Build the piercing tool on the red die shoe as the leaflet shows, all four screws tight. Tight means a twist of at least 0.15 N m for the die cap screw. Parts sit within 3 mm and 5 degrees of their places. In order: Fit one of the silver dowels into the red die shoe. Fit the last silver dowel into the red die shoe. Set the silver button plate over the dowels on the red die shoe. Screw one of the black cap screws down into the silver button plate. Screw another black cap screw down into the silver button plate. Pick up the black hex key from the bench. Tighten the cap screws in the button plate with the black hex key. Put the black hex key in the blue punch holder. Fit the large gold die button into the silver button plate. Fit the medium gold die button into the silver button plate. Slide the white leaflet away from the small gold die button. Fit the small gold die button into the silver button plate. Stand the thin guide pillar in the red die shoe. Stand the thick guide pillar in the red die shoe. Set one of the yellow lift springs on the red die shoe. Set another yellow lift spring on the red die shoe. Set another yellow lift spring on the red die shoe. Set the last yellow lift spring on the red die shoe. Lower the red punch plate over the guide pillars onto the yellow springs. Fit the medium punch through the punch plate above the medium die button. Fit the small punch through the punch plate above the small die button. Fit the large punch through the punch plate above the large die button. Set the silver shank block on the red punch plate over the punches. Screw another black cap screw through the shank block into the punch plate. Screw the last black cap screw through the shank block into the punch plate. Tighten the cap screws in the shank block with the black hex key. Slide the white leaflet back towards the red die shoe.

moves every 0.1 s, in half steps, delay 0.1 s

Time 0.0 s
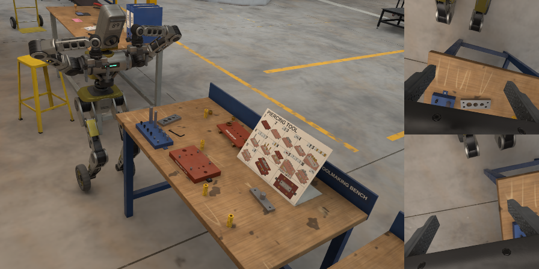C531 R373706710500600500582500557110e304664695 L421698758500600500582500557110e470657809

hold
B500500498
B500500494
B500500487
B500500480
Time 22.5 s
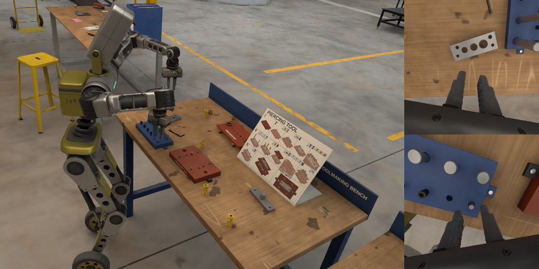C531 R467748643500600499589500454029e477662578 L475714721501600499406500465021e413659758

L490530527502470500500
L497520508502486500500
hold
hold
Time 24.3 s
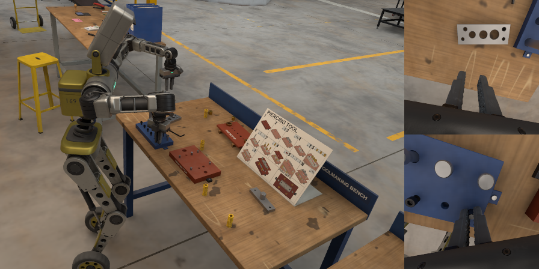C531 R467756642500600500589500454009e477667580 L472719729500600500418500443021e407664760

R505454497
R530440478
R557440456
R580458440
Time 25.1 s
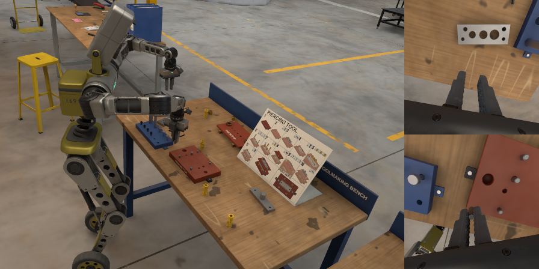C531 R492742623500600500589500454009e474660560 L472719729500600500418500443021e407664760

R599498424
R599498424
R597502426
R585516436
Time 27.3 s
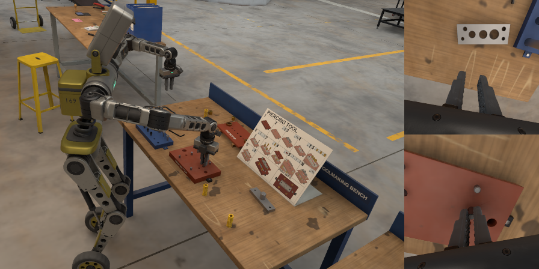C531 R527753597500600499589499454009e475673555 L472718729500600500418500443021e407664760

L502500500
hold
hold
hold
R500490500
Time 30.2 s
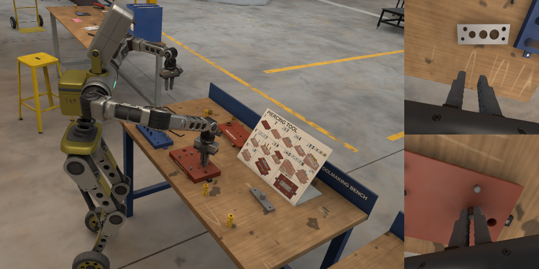C531 R527753597499600497589500454009e475674556 L472718729500600500418500443021e407664760

hold
R502502500500500500512
hold
hold
hold
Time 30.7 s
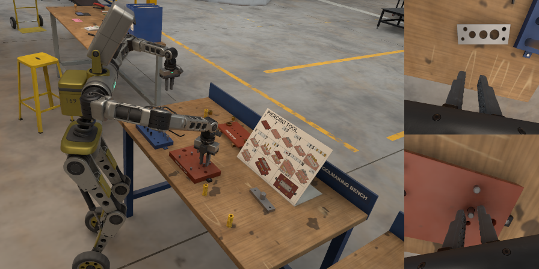C531 R527753597499600497589500454021e475674556 L472719729500600500418500443021e407664760

hold
hold
R500476498 L503514494498516500540
R495450493 L504532486496534497540
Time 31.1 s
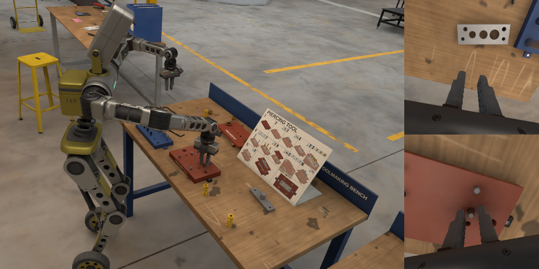C531 R527753597499600497589500454021e475674556 L472719729500600500417500444026e407664760

R478428474 L508554475492558497540
R457416451502498500500 L511574467490580496525
R440420430 L512586461488594498500
R428432416 L512590459488600500500
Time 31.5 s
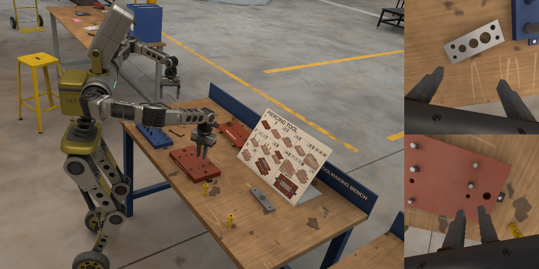C531 R521736589500600498589499454021e470665546 L474733723500600493400499491086e410666760

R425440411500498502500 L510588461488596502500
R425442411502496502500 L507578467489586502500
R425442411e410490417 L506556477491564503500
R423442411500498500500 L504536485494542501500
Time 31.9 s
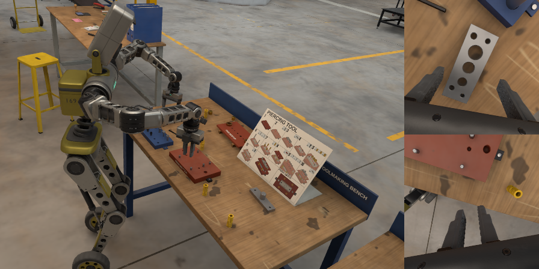C531 R505723570500600499590500456021e454659525 L476751715491599487418500557086e422669756

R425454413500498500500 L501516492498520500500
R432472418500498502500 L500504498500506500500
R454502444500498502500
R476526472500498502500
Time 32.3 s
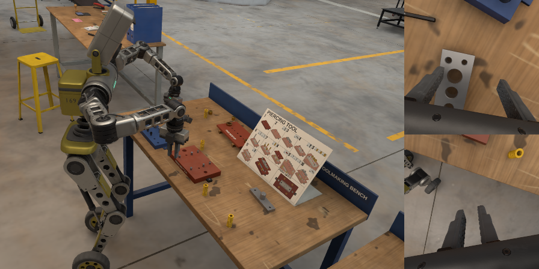C531 R489714552501600500590499457021e433663510 L476754714488598487426500568086e426670755

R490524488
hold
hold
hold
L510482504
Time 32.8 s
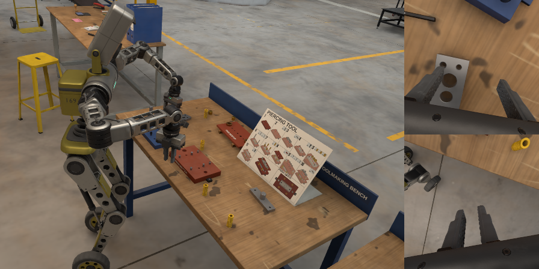C531 R487718550500600500591500458021e429666508 L476754714488598487426500567086e426670755

L523468506
L553478510
L576496516500498500500
L563516514
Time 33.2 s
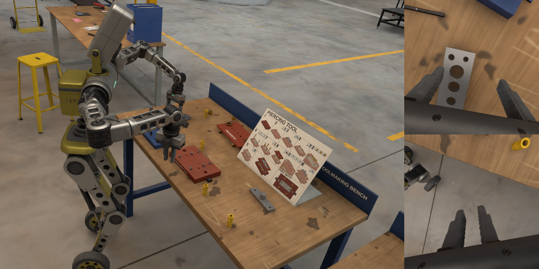C531 R487718550500600500591500458021e429666508 L483750715489598487426500567086e429669753

L531528507
L512520504
hold
L500502500
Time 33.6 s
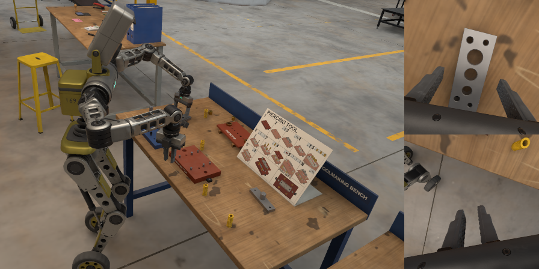C531 R487718550500600500591500458021e429666508 L492754717488598487425500567086e436672749

hold
L498504500
L498516500
L498532500
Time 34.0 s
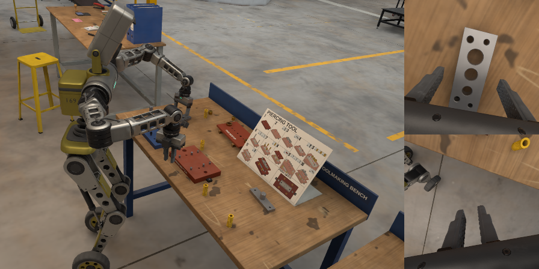C531 R487718550500600500591500458021e429666508 L492755717489598487425500567086e436672749

L500538498e511508492
L500536500
L500520500
L498506500500502500500
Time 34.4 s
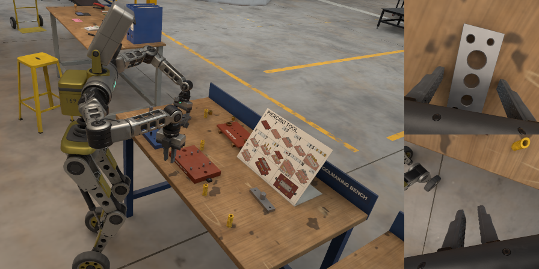C531 R487718550500600500591500458021e429666508 L491762717488598487425500567086e438674748

hold
hold
L500500500500500500460
L500500500500500500460
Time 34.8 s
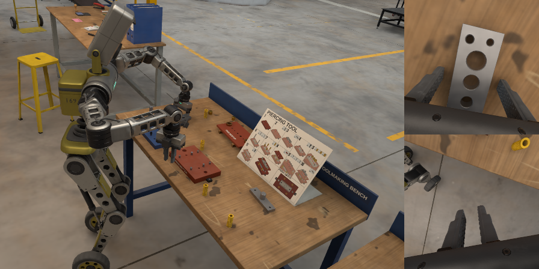C531 R487718550500600500591500458021e429666508 L491762717488598487426500567086e438674748

L500500500500500500460
L500500500500500500490
L500500500500500500490
L500500500500500500490
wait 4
L500476498500494500500
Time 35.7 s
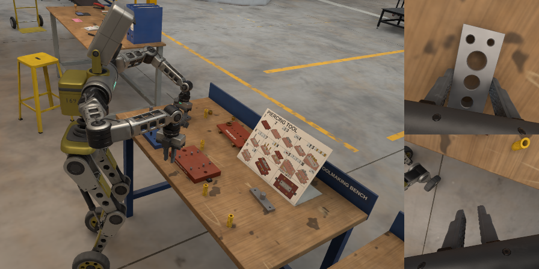C531 R487718550500600500591500458021e429666508 L491762717489598487426500567056e438674748

L504452488500486500500
L515430454500472500500
L521424416500462500500
L526440387500460500500
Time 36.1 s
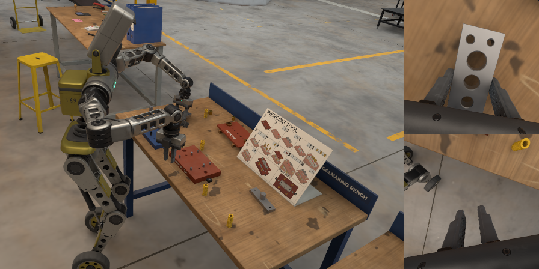C531 R487718550500600499591500458021e429666508 L492755713490598486418500558056e438671748

L528462375500460500500e555472448
L529478369500460500500
L529482369500462500500
L529484369498464498500
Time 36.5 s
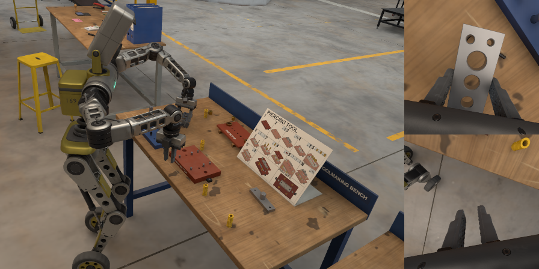C531 R487718550500600499591500458021e429666508 L498746686494599484405499530056e449666737

L530484371498462498500
L528484371500462500500e549488405
L529484369500462500500e545490394
L531484369498462500500e536494390
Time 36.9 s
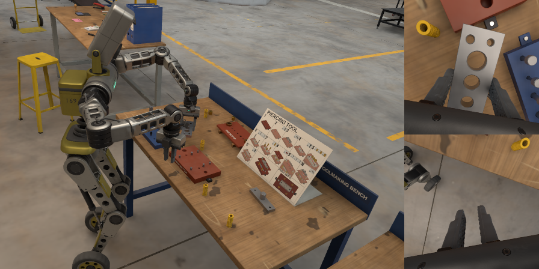C531 R487718550500600499591500458021e429666508 L505744657499599483400499502056e461664718

L530484371498462500500
L530484371500462498500
L528488373500462498500
L526502387498462498500
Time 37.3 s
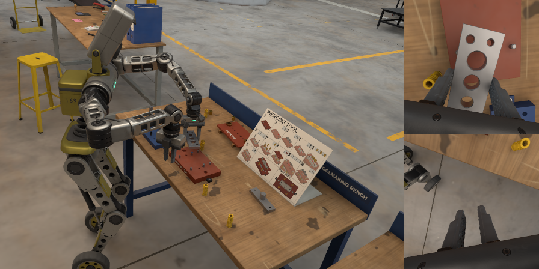C531 R487718550500600499591500458021e429666508 L511742628504599484404499473056e468665691

L523518406498464498500
L517530444500472500500
L509534479500482500500
L506522499
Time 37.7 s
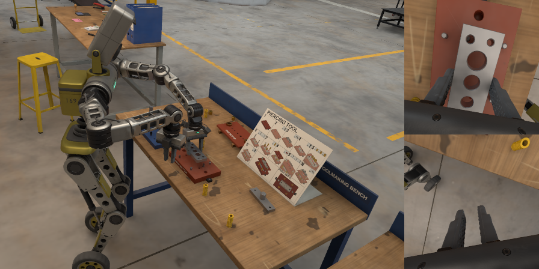C531 R487718550500600500591500458021e429666508 L515746607508599485414499449056e466673668

L503504505500498498500
hold
hold
hold
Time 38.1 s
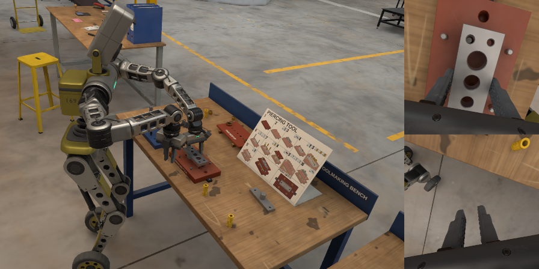C531 R487718550500600500591500458021e429666508 L516750607509599486416500446056e465675667

L500494500
L500496500498500500500
L500502500
L500504502
L500504500
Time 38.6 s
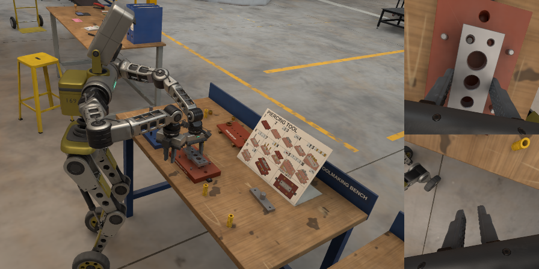C531 R487718550500600500591500458021e429666508 L516751607509598485416500446056e465676667

L500504500498500498500
L500504500
L500504502500500500500
L500506500
